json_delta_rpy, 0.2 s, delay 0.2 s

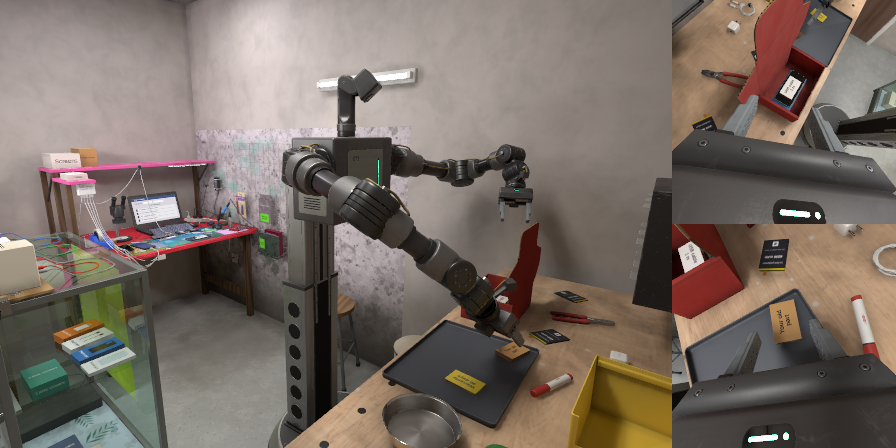R 640 -123 75, 25 66 -71, 93 -36 0, 69. L 541 346 286, 20 -68 -71, -96 -29 0, 70. Base. Camera 824 -1093 571, -58 78 -23, 80 60 0

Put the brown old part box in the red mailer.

{"right": {"position": {"x": 3.3, "y": 9.1, "z": -6.1}, "grip": 0.60}}
